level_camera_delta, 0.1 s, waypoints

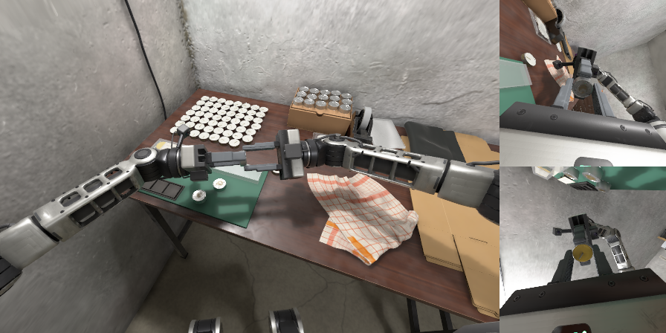R -3 344 327, -99 0 -10, 9 53 -85, 36. L -22 343 325, 100 0 9, 5 -85 -52, 36. Base. Head -6 49. Camera 1236, 0 75 66, 100 0 0

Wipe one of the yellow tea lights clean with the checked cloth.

R500500500500501500497 L500501501500500500516 B500500500 E500499
